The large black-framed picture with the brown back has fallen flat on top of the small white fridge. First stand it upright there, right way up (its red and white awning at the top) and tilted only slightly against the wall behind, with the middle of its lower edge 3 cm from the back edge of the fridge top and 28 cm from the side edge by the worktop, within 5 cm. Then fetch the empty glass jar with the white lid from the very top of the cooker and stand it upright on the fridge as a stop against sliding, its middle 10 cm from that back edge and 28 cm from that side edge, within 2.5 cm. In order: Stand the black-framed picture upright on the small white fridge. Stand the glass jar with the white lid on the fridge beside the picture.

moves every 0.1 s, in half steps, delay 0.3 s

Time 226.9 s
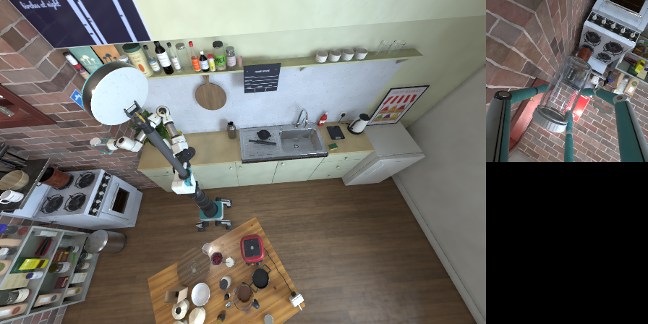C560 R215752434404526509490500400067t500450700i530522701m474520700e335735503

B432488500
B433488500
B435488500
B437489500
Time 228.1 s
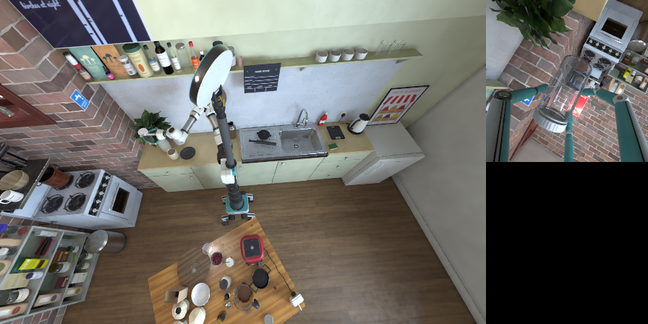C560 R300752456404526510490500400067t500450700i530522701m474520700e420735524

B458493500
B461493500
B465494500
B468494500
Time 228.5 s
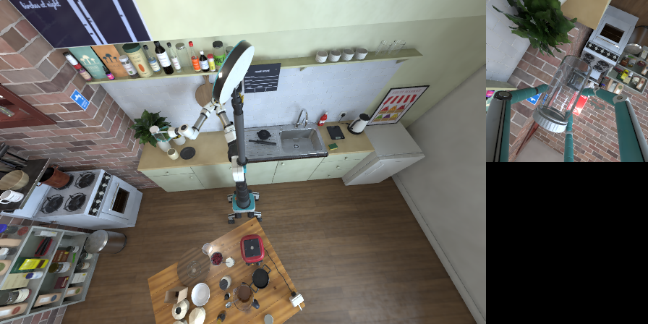C560 R321752461404526510490500400067t500450700i530522701m474520700e441735530

B471495500
B474495500
B477496500
B481497500
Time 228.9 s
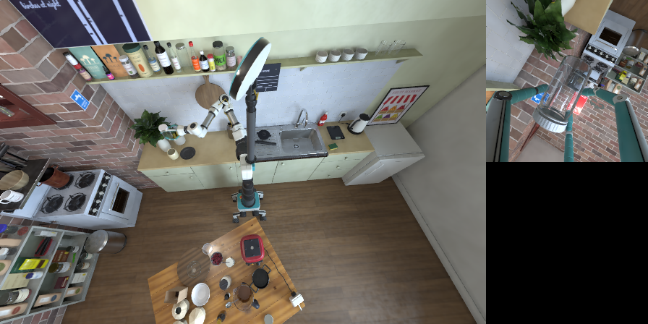C560 R337752465404526510490500400067t500450700i530522701m474520700e457735534

B484497500
B488498500
B491499500
B495499500
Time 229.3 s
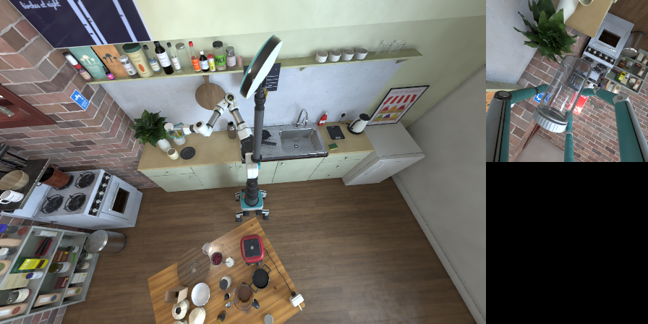C560 R347752468404525510490500400067t500450700i530522701m474520700e467735536

hold
hold
hold
hold
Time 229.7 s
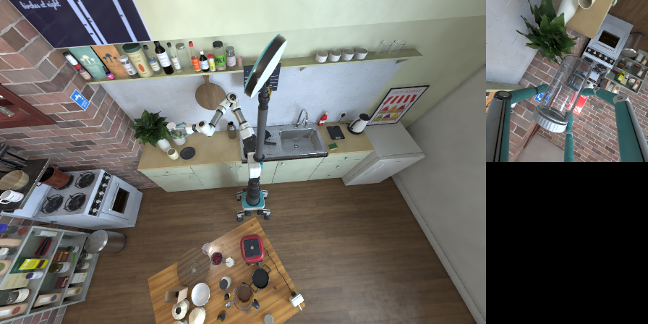C560 R351752469404526510490500400067t500450700i530522701m474520700e471735537

hold
hold
hold
hold
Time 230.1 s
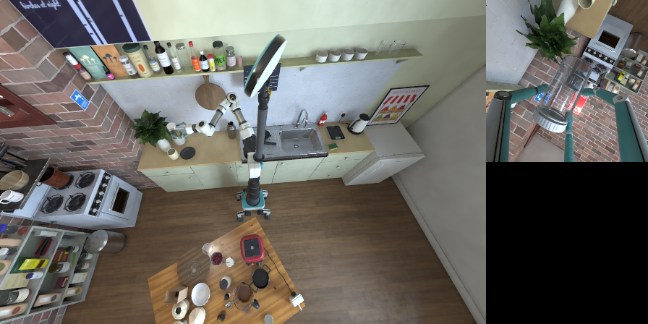C560 R351752469404526510490500400067t500450700i530522701m474520700e471735537

B497500500
B491501500
B486502500
B481502500
B475503500
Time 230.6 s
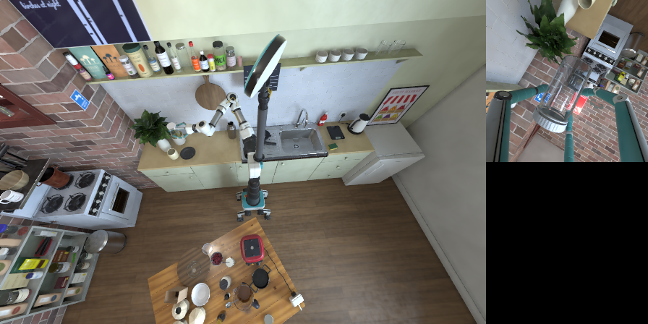C560 R351752469404526510490500400067t500450700i530522701m474520700e471735537

B469504500
B464504500
B460504500
B455505500
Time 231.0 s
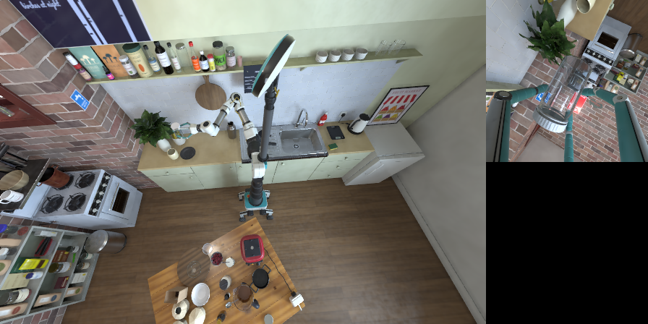C560 R361752469404526510490500400067t500450700i530522701m474520700e480735537

B451506500
B447506501
B443506501
B440507500
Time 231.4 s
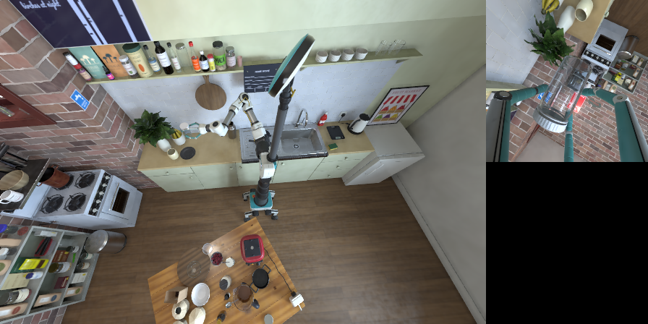C560 R380752468404526510490500400067t500450700i530522701m474520700e497735536

B437507500
B434507500
B432508500
B431508500
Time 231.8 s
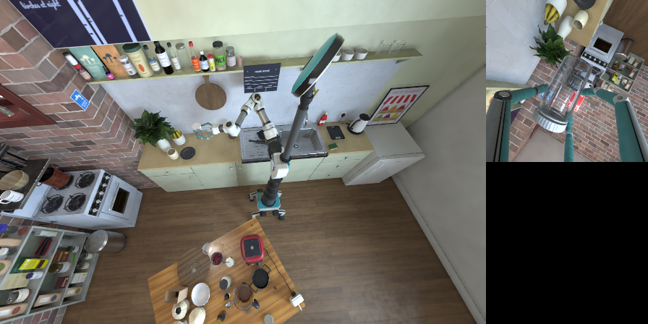C560 R406752467404526509490500400067t500450700i530522701m474520700e522735535

B429508500
B428508500
B428508500
B428508500
